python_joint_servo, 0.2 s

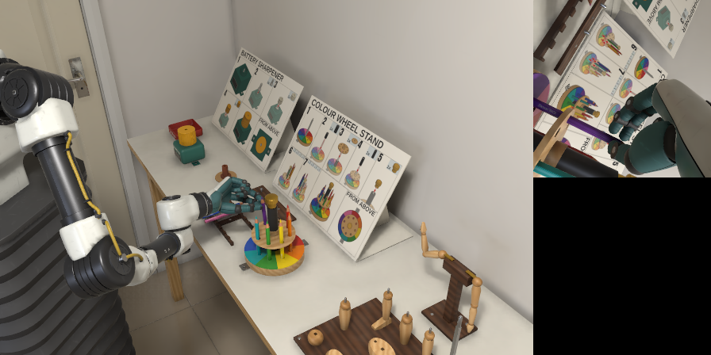R joints -33 32 101 -75 -38 33, 332 -460 939, 35 -91 -23, 93 36 -1, 5, tips 15 36 124, 24 57 125, 6 57 125, -10 40 66, -21 39 59. Torso joints 451. Base. Camera -662 -943 1746, 76 35 -55, 38 -92 -5
arm.servo_j([-0.584, 0.550, 1.766, -1.317, -0.663, 0.574])
arm.gripper.move(0.005)
arm.move_thumb(0.015, 0.036, 0.124)
arm.move_index(0.024, 0.057, 0.125)
arm.move_middle(0.006, 0.057, 0.125)
arm.move_ring(-0.010, 0.040, 0.066)
arm.move_little(-0.021, 0.039, 0.059)
torso.move(0.451)
base.move(0.000, 0.000, 0.000)

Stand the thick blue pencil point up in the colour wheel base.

arm.servo_j([-0.583, 0.552, 1.764, -1.317, -0.662, 0.575])
arm.move_thumb(0.015, 0.037, 0.124)
